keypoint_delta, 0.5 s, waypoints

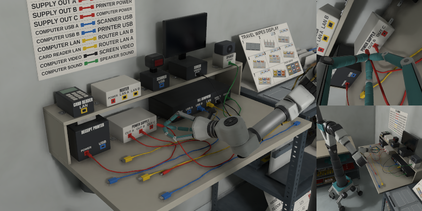R 26 679 1263, -74 28 61, 22 96 -18, 3, tips 0 -9 199, 7 3 200, -7 4 200. Base. Camera 1621, 0 42 91, 100 1 0

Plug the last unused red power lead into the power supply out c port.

R479561541531498532528490533t500501500i488501496m510496496 B500500500
